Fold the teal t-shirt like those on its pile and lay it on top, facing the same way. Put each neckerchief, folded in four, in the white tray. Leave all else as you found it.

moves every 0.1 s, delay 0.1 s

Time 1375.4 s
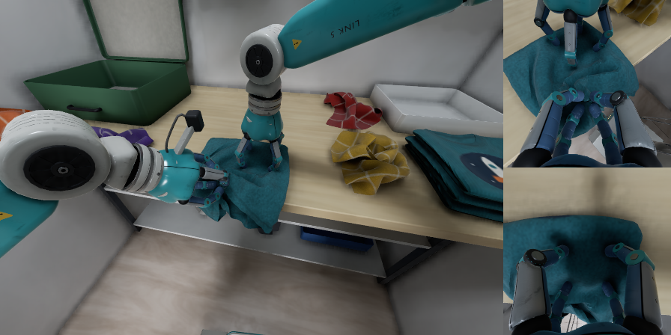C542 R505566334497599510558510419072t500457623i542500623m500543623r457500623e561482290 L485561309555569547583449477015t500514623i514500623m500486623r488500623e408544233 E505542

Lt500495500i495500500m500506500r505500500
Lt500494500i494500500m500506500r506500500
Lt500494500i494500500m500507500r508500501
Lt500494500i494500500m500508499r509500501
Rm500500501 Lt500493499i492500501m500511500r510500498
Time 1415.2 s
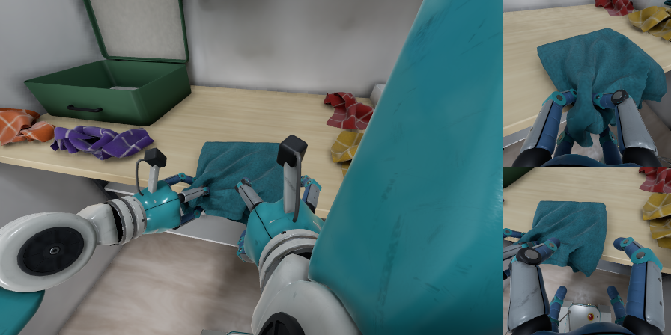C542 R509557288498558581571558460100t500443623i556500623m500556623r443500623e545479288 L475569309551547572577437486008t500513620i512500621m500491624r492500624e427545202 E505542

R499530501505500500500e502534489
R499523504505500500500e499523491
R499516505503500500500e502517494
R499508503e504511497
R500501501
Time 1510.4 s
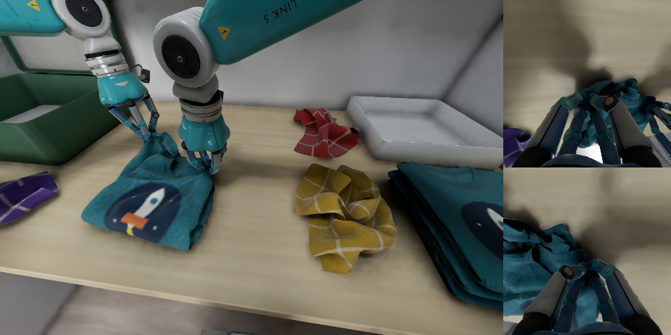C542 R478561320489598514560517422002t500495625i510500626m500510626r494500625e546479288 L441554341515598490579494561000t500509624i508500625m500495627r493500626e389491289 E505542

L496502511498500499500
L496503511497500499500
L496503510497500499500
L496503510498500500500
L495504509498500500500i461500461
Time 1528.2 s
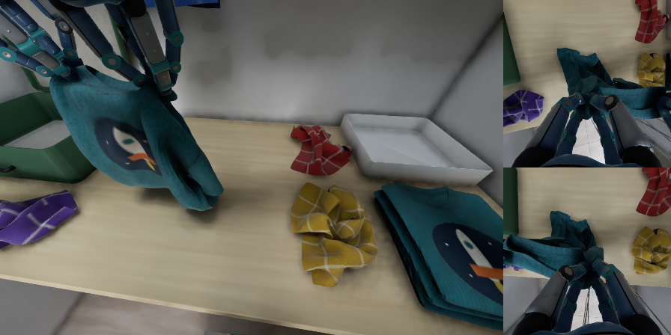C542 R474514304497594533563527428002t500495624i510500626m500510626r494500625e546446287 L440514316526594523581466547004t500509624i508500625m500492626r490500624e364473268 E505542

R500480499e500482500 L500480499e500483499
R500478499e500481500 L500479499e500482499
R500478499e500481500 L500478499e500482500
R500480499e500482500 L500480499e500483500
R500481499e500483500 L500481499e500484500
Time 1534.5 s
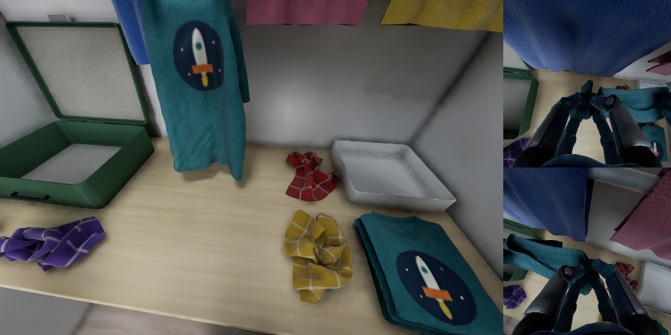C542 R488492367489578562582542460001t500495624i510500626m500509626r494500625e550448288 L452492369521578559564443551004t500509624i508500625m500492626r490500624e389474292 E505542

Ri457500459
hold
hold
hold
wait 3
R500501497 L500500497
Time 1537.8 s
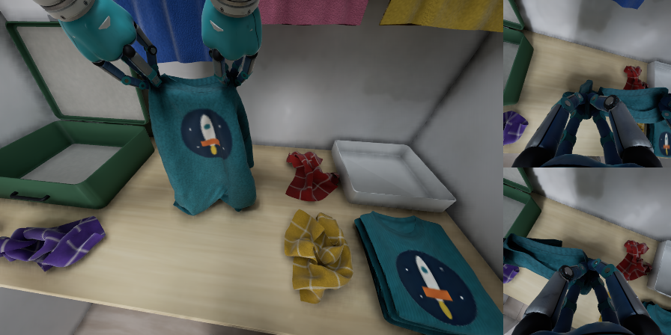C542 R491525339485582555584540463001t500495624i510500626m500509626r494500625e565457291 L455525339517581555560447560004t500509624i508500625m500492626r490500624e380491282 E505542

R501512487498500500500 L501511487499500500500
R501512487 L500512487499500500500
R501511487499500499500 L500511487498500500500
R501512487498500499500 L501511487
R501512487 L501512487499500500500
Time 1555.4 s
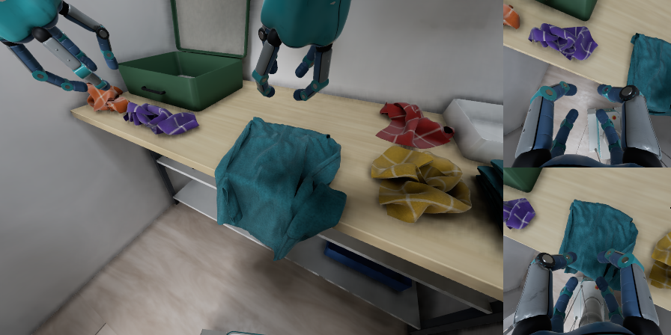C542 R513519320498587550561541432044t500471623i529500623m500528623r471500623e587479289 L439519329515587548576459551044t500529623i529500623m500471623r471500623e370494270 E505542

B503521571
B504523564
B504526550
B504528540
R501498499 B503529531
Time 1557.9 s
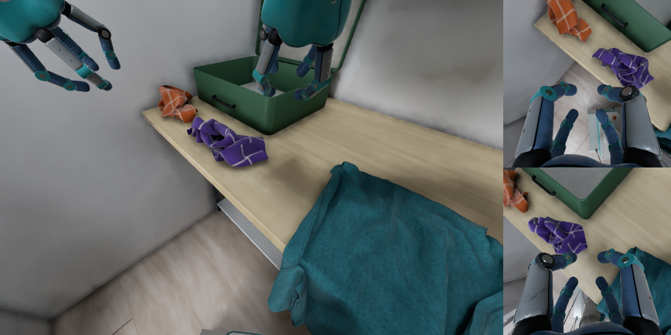C542 R513519320498587550560541431044t500471623i529500623m500528623r471500623e587479289 L439519329515587548576459550044t500529623i529500623m500471623r471500623e371494271 E505542

B507519427
B508517418
R501499500 L501499499 B509515415
B510512414
L501499500 B511510413
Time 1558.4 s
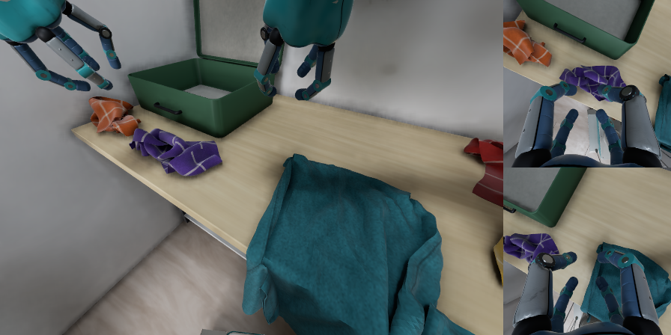C542 R514519320498587550560541431044t500471623i529500623m500528623r471500623e587479289 L439519330515587548576459550044t500529623i529500623m500471623r471500623e371494271 E505542

B510508414
B510506418
B511503427
B511500434
R500499500 B510499440
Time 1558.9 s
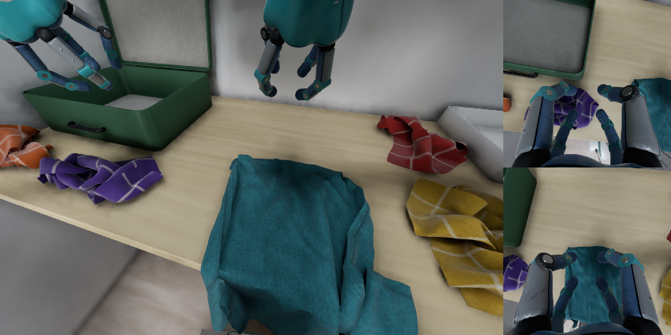C542 R514519320498587550560541432044t500471623i529500623m500528623r471500623e587479289 L440519330515587548576459550044t500529623i529500623m500471623r471500623e371494271 E505542

L500498499 B508497450
L499498498 B507495462
B505494475
B503492488
R498499499 L498498498
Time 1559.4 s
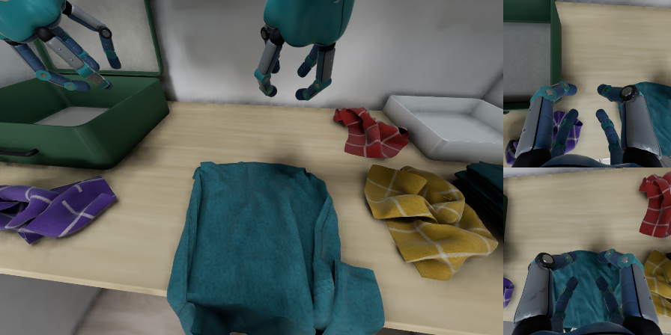C542 R514519319498587550560541431044t500471623i529500623m500528623r471500623e587479289 L439519329515587548576459550044t500529623i529500623m500471623r471500623e371494271 E505542

hold
R499498498
hold
hold
L500499499
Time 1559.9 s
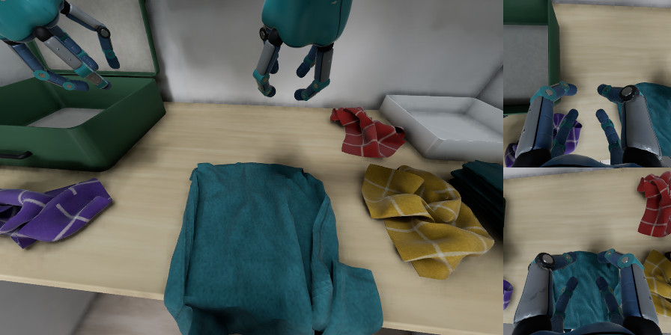C542 R513519319498587550560541431044t500471623i529500623m500528623r471500623e587479289 L439519329515587548576459550044t500529623i529500623m500471623r471500623e370494270 E505542

hold
hold
hold
R500500499 L500500499 B500500500
R500506499e500507500 L500506499e499504500
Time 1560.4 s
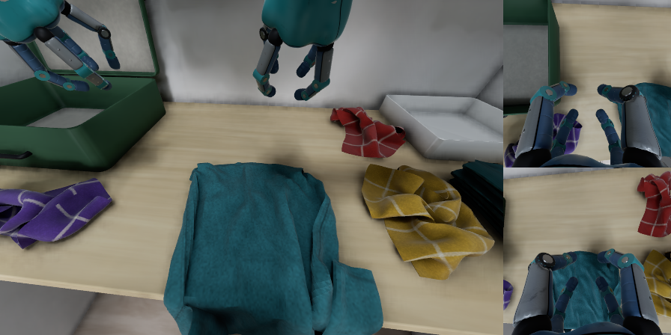C542 R513519319498587550560541431044t500471623i529500623m500528623r471500623e587479289 L439519329515587548576459550044t500529623i529500623m500471623r471500623e371494270 E505542

R500515499e500515501 L500514499e498510500
R500522499e500521501 L500521500e498516500
R500522500e500522501 L500523500e498518500
R500522499e500523501 L500522499e498519500
R500520499e500522501 L500519499e499519501
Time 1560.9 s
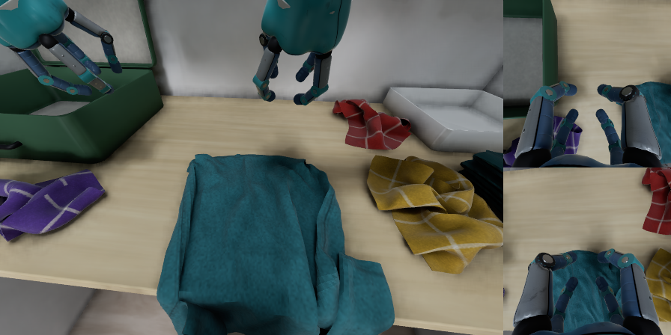C542 R513521319498587550560541431044t500471623i529500623m500528623r471500623e587480289 L439521329515587548576459550044t500529623i529500623m500471623r471500623e370493270 E505542

R500519499e500521501 L500519499e499518501
R500517499e500520502 L500517499e499517501
R500515499e500519502 L500515499e499516502
R500509499e500515502 L500510499e499513503
L500503499
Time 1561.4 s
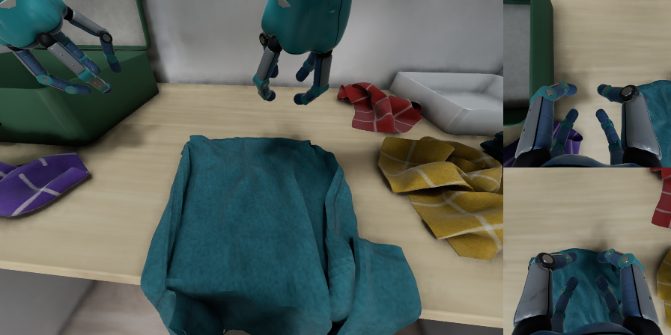C542 R513520319498587550560541432044t500471623i529500623m500528623r471500623e587480290 L439520329515587548576459550044t500529623i529500623m500471623r471500623e369491271 E505542

hold
hold
hold
R500500500
R501500499t500501500i499500500 Lt500499500i499500500m500502500r502500500
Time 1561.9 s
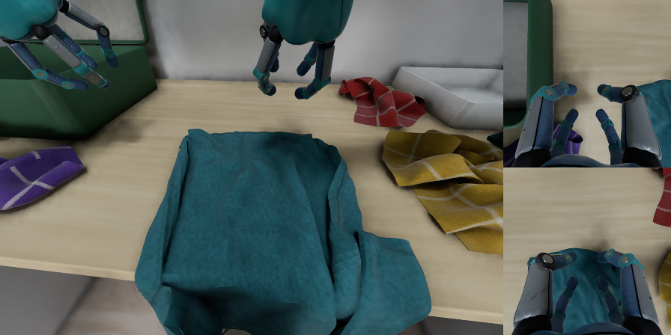C542 R513518319498587550560541431044t500471623i529500623m500528623r471500623e587479290 L439518329515587548576459550044t500529623i529500623m500471623r471500623e369490271 E505542

R505500496499500500500t500506498i492500498m500493498r508500498 L503499497499500500500t500494499i492500498m500509498r508500498
R510500494t500501500i499500500m500500501r501500500 L506500495t500499500i499500500m500502500r502500500
R515501491498499501500t500506498i491500497m500491497r509500497 L509501494498500500500t500499500i500500501
R519502489497499501500t500499501i502500501m500502501r499500501 L511502492497500500500i502500501
R523502487496499501500m500502501 L513502490496499500500
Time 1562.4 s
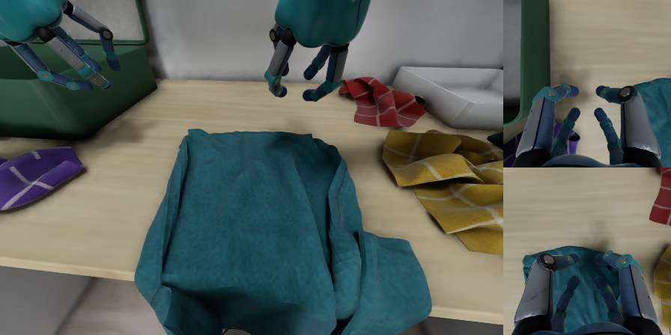C542 R517519317497588548560540431037t500475622i525500622m500525622r475500622e591480289 L441519328515587546576460551038t500526623i526500623m500475623r475500623e370491273 E505542

R524502486496499501500 L514502489496499500500m500499500
R524502486496499501500r498500501 L514502490496500500500r499500500
R524502486496499501500 L514502490496500500500
R525502486496499501500 L514502490496499500500
R525502486497499500500 L515502489496500500500
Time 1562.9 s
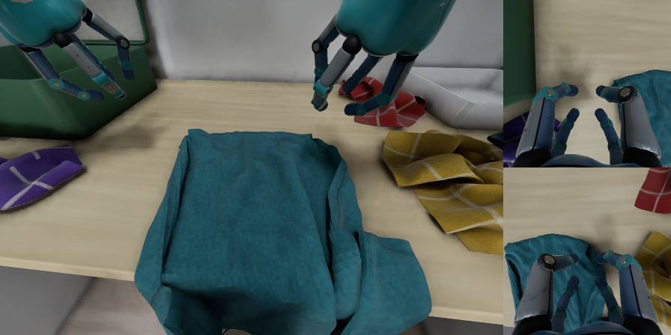C542 R530521310494591542561536429039t500474623i527500623m500526623r474500623e605481283 L449521322515591539576464554039t500526623i527500623m500474623r474500623e376494278 E505542

R524502485497499500500 L514502489497500499500
R523502486496499501500 L513502490497499500500
R522502487496499501500 L513502491496500500500
R519502489497500501500 L511501492497500500500
R514501491498500500500 L508501493498500500500
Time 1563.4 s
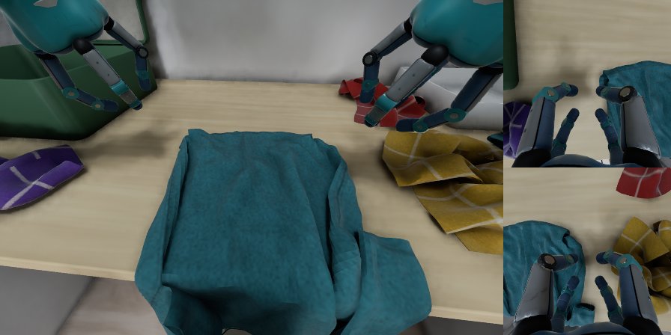C542 R543523302492593536562533428039t500474623i527500623m500527623r474500623e619481274 L456523317515593533575468557039t500526623i527500623m500473623r473500623e382496283 E505542

R510500494498499500500 L506500495
L503499498499500500500
hold
hold
hold
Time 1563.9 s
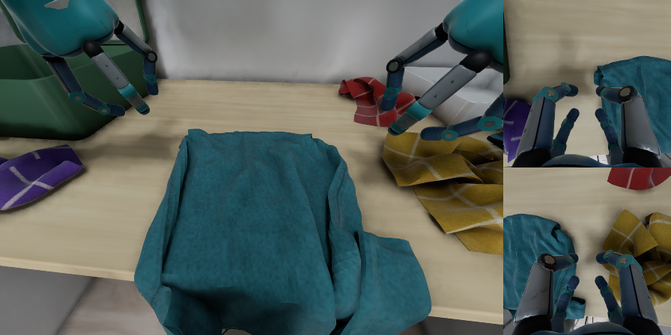C542 R548524300491594533562531428039t500474623i527500623m500527623r474500623e624480270 L459523315515594531575469558039t500526623i527500623m500473623r473500623e385497284 E505542

L500499499
hold
R500498500 L500499500
R501498501
hold
hold
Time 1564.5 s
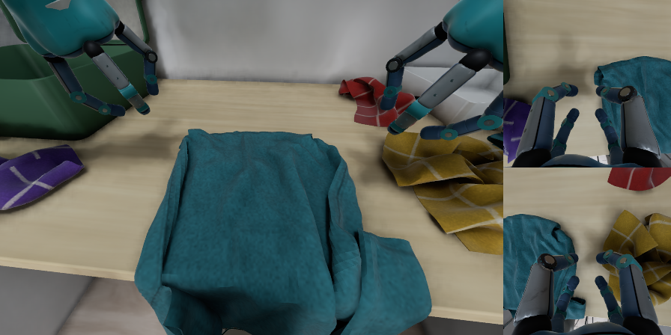C542 R548523300491594533562531428039t500474623i527500623m500527623r474500623e624480270 L459524315515594531575469558039t500526623i527500623m500473623r473500623e385497284 E505542

R496501502499500500500 L503500501499500500500
R493503505497500499500 L506502504497500501500
R489505509495500499500 L510505507495500502500e511495511
R485507513493500499500 L513506509493500502500e513489515
R483508515492500499500 L514507511492500503500e518493516
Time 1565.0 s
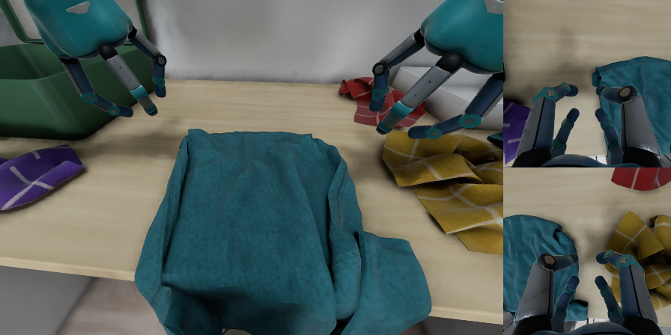C542 R545525302492596529562527427039t500474623i527500623m500527623r474500623e620481273 L462525317513595527576473559039t500526623i527500623m500473623r473500623e388497287 E505542

R482508516491500498500 L515508512492500503500e524498515
R483508516492500498500 L515507511492500503500
R484507514493500499500 L514506510493500503500e519495512
R488506510494500499500 L511505507495500502500e513492510
R492503507496500499500 L507503505497500501500e508492507
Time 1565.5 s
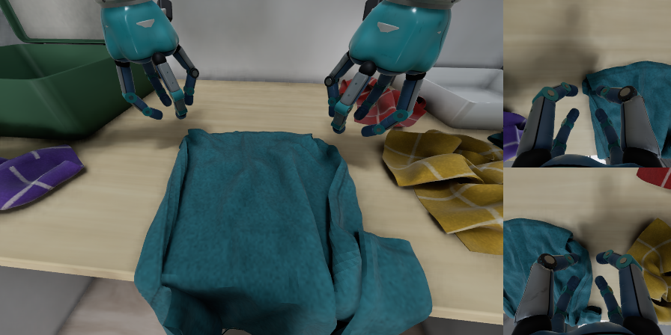C542 R536530311495599513563513423039t500474623i527500623m500527623r474500623e607483281 L470530323507599512577487562039t500526623i527500623m500473623r473500623e399494295 E505542

R495501503 L503501502
R498499500
L500498499500500500500
hold
hold
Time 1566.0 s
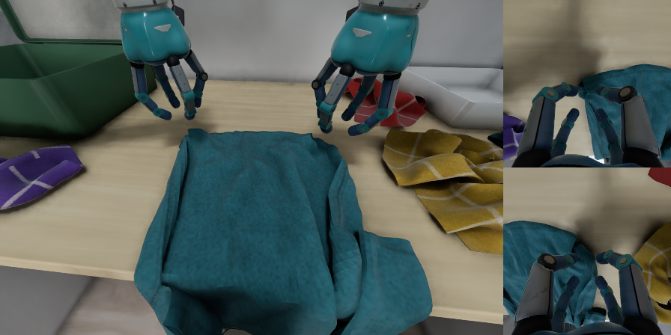C542 R534531313496599509563510423039t500474623i527500623m500527623r474500623e604484283 L471531324506599509577490563039t500526623i527500623m500473623r473500623e401491297 E505542

R500501500 L501501500
R499503501 L502503501
R499505502 L502506503
R498507503 L503507504
R498509503 L503509503
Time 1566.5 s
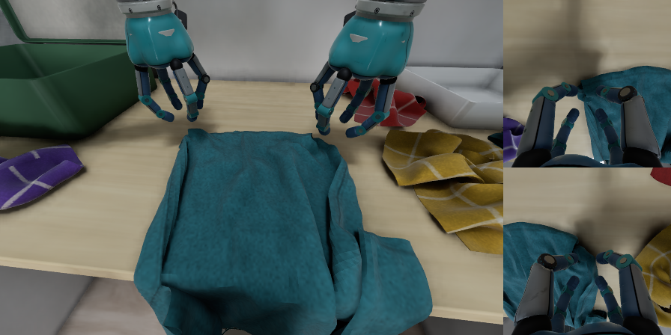C542 R534533314496599509563510423039t500474623i527500623m500527623r474500623e603484283 L472533325506599508577490563039t500526623i527500623m500473623r473500623e402492297 E505542

R498510502 L503510503
R498510502 L502511503
R499510502 L502511502
R500511500 L501511500
R500511499 L500511499
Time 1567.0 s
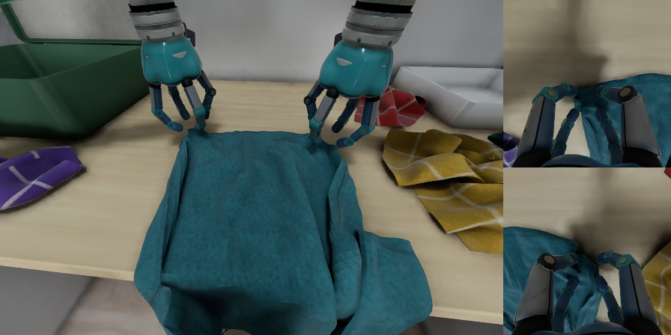C542 R533539315496599509563510423039t500474623i527500623m500527623r474500623e602487283 L474539327506599508577490563039t500526623i527500623m500473623r473500623e404495296 E505542

R500509500 L500510499
R500508500 L500509500
R500507499 L500507500
R500504499 L500504499
R500501499 L500501499
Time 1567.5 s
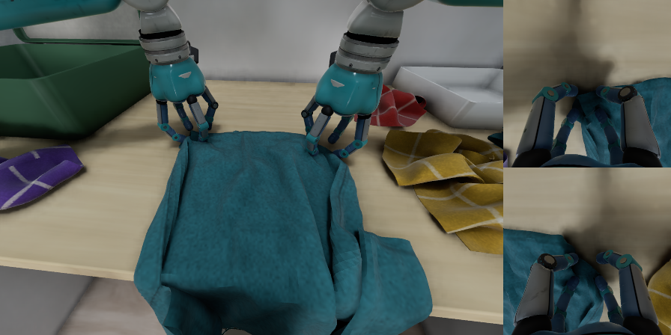C542 R533545316496599509563510423039t500474623i527500623m500527623r474500623e602490282 L474545328506599508577490563039t500526623i527500623m500473623r473500623e404497295 E505542

L500500499
hold
Rt500499500 L500500499
Rt500504500i496500500m500496500r503500500 Lt500497500i496500500m500503501r504500500
Rt500505500i495500500m500495500r504500500 Lt500496500i495500500m500504500
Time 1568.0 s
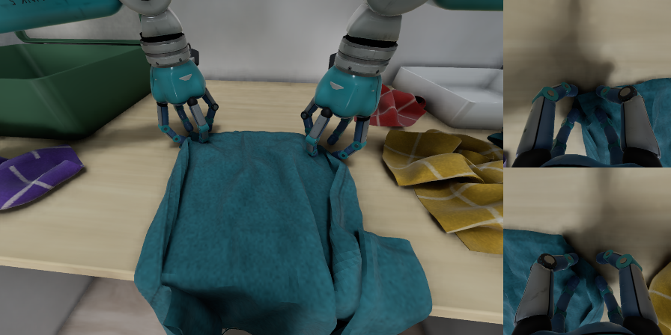C542 R533545316496599509563510423040t500474623i527500623m500526623r474500623e602490282 L474545327506599508577490563038t500526623i527500623m500474623r473500623e404498295 E505542

Ri495500500m500495500r504500500 Lt500496500i495500500r505500500
Rt500505500i495500500m500495500r504500500 Lt500496500i495500500m500504500r505500500
Rt500505500i495500500m500495500r504500500 Lt500496500i495500500m500504501r505500500
Rt500505500i495500500m500495500r504500501 Lt500496500i495500500r505500500
Rt500505500i495500500m500494500r504500501 Lt500496500i495500500m500504501r505500500
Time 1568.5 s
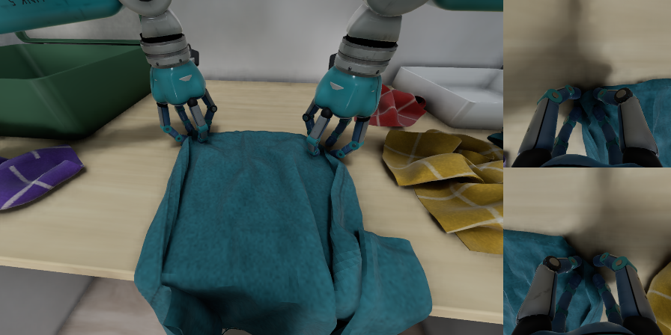C542 R533545315496599509563510423026t500481623i520500623m500520623r479500623e602490282 L474545327506599508577490563027t500520623i520500623m500480623r479500623e404498295 E505542

R500500500t500505500i495500500m500494500r504500500 Lt500496500i494500500m500504500r505500500
Rt500505500i495500500m500494500r505500500 Lt500496500i494500500m500505500r505500500
Rt500505500i494500500m500494500r505500500 Lt500496500i494500500m500505500r506500500
Rt500505500i494500500m500493499r505500500 Lt500496500i494500499m500504500r506500499
Rt500505500i494500500m500493499r505500500 Lt500496500i494500499m500505500r506500499
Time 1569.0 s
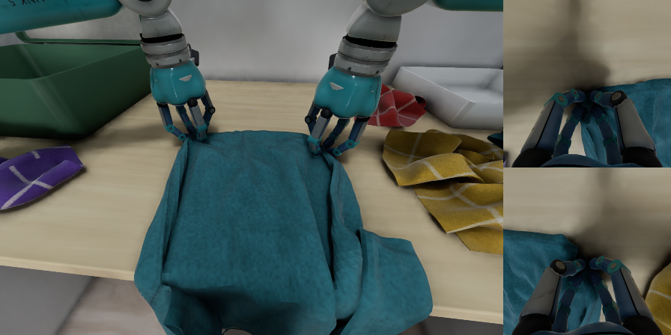C542 R532545315496599509563510423013t500488623i513500624m500514624r484500623e602491282 L474545327506599508577490563014t500514623i513500624m500486623r485500624e404498295 E505542

Rt500506500i494500500m500493499r506500500 Lt500496500i494500499m500505500r506500499
Rt500506499i493500499m500493499r502500499 Lt500495500i495500500m500505500r506500500
Rt500507499i492500501m500492499r501500499 Lt500495500i494500499m500506499r507500499
Rt500503498i491500500m500493500 Lt500494500i492500501m500503499r508500499
Rt500505498i490500499m500494497r503500499 Lt500493499i491500501m500502499r504500498
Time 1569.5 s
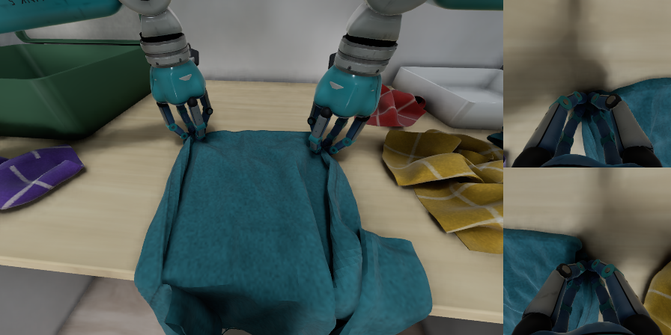C542 R532545316496599509563510423004t500492625i508500626m500510625r486500624e602490282 L474545327506599509577490563007t500510624i509500625m500489624r489500625e404498295 E505542

Rt500516491i478500486m500479487r519500491 Lt500491496i487500493m500511495r513500494
Rt500525483i465500470m500467472r531500478 Lt500480487i471500478m500528482r529500480
Rt500530475i460500456m500461461r537500467 Lt500472478i460500462m500539468r540500466
Rt500528476i460500458 Lt500470475i458500458m500541462r542500460
Rt500526478r535500469 Li459500459m500540463r542500461
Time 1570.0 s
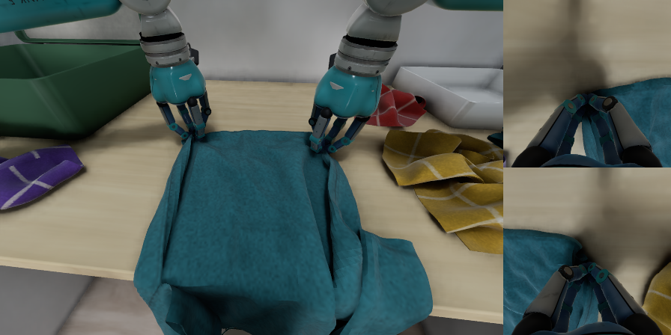C542 R533545316496599509563510423000t500497622i504500626m500506624r490500622e602490282 L474545327506599509577490563002t500507624i505500626m500491624r490500625e404498295 E505542

Rt500525479 Lt500473477
hold
hold
hold
hold
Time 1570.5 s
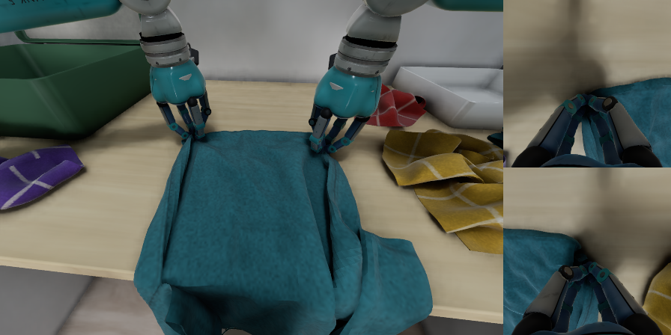C542 R533545316496599509563510423000t500498622i505500626m500506624r490500622e602490282 L474545327506599509577490563001t500505623i505500626m500491624r490500625e404498295 E505542

hold
hold
hold
hold
hold
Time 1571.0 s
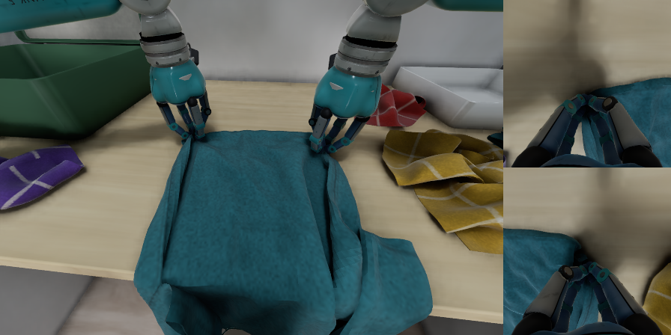C542 R533545316496599509563510423000t500498622i505500626m500506624r490500622e602490282 L474545327506599509577490563001t500505623i505500626m500491624r490500625e404498295 E505542

hold
hold
hold
hold
hold
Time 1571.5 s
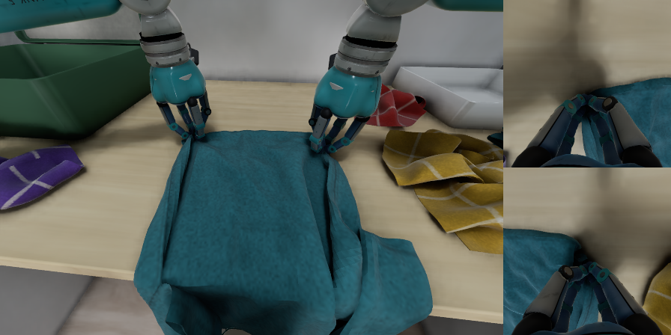C542 R533545316496599509563510423000t500498622i505500626m500506624r490500622e602490282 L474545327506599509577490563001t500505623i505500626m500491624r490500625e404498295 E505542

hold
hold
hold
hold
hold
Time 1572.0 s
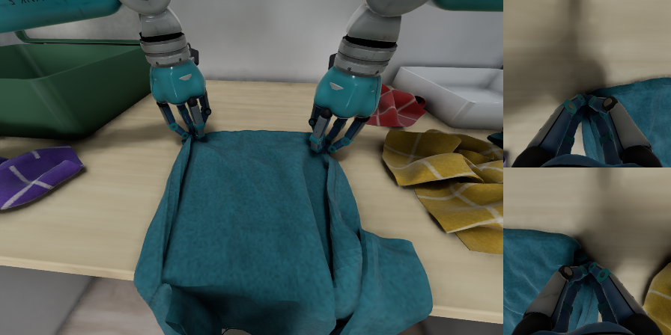C542 R533545316496599509563510423000t500498622i505500626m500506624r490500622e602490282 L474545327506599509577490563001t500505623i505500626m500491624r490500625e404498295 E505542

R500497500 L500497500
R500493501 L500494500
R500489502 L500489501
R500485502 L500486501
R501483503 L500484502
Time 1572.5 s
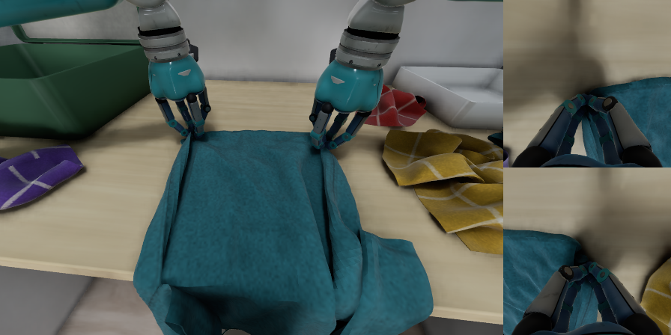C542 R533543316496599509563510423000t500498622i505500626m500506624r490500622e602489282 L474543328506599508577490563001t500505623i505500626m500491624r490500625e404497296 E505542

R501482505 L500482504
R500483506 L501483505
R500484506501500500500 L501484504501500500500
R501484506504500501500 L500484504503500499500
R502485507506500501500 L500485506505500498500
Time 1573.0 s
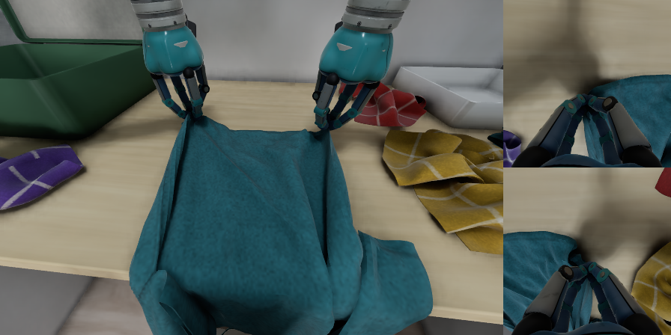C542 R533535319496599510563510423000t500498622i505500626m500506624r490500622e601484284 L474535330506599509577489563001t500505623i505500626m500491624r490500625e405492298 E505542

R502486508507500501500 L500486507507500497500
R502486509507500501500 L500486508507500497500
R502486510507500502500 L500486509506500497500
R503486511507500502500 L500486511507500498500
R504488512507500501500 L500488512507500498500
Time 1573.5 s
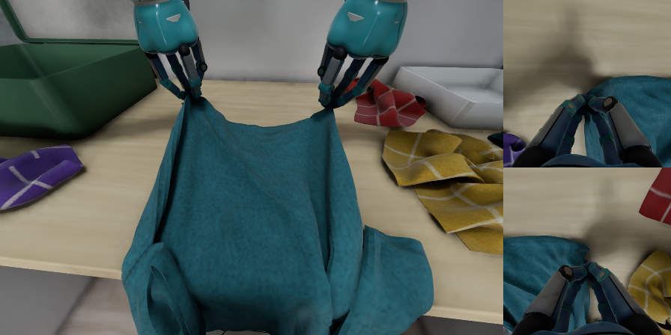C542 R534527324493597522563521425000t500498622i505500626m500506624r490500622e604481284 L474527335511597520576479561001t500505623i505500626m500491624r491500625e402489298 E505542

R504488513507500501500 L500488512506500497500
R503489512506500501500 L500489512506500497500t500473478
R503491511505500501500 L500490511506500498500
R503493509504500501500 L500493509504500499500
R502495507504500501500 L500495506503500499500
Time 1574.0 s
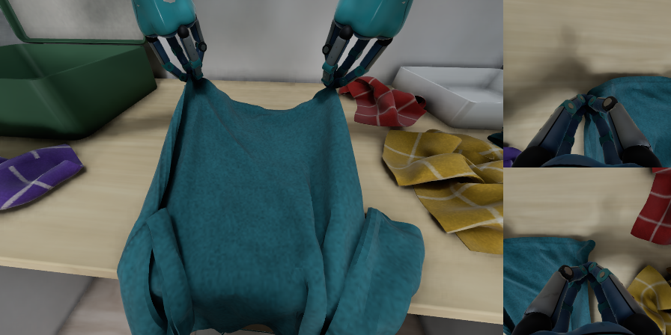C542 R536522332491594533562531428000t500498622i505500626m500506624r490500622e606479283 L475522342515594531575468558001t500505623i505500626m500491624r491500625e401487298 E505542

R501496503 L500496503
hold
hold
R500499499 L500499499
hold
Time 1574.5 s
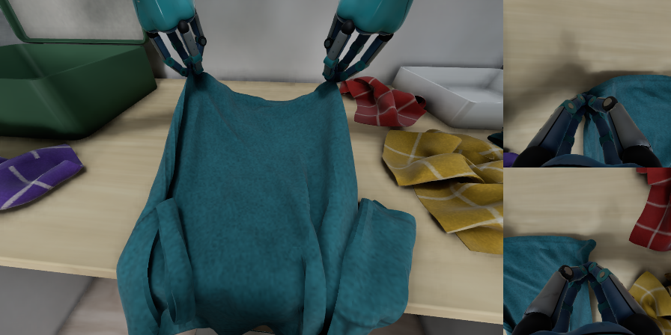C542 R536521334490593536562534429000t500498622i505500626m500506624r490500622e607478283 L475521344516593534575466557001t500505623i505500626m500491624r491500625e401487298 E505542

hold
hold
hold
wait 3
R500499502501500500500 L500499502501500500500
R501499506502500500500 L500499505503500500500
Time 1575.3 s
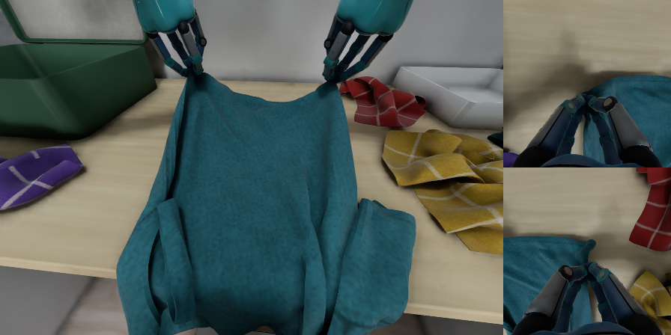C542 R536521334490593537562534429000t500498622i505500626m500506624r490500622e607478283 L475521344516593534575466557001t500505623i505500626m500491624r491500625e401487298 E505542

R502499510504501499500 L500499509504500500500
R502500513506501499500 L499500511505500499500
R502501515507500500500 L500500513507500499500
R502501516507500500500 L499501514507499499500
R502502516507501499500 L500503514507499499500
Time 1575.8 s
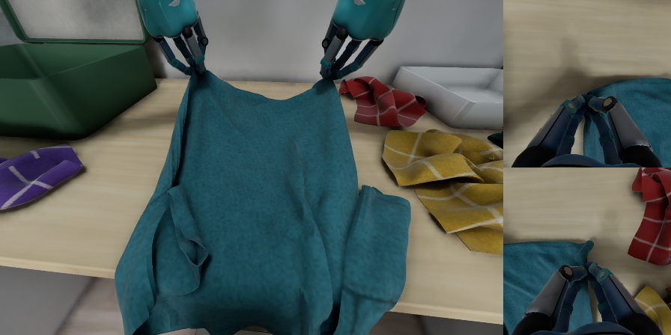C542 R538522341491589545561540432000t500498622i505500626m500506624r490500622e606479283 L475521350517589542574460554001t500505623i505500626m500491624r491500625e401487298 E505542

R502503515507501499500 L499504514508500500500
R503504515507500499500 L499504514508500500500
R503504515507500499500 L500504514507500499500
R503504514507500500500 L500504514506500499500
R503505514506500500500 L499504514506499499500
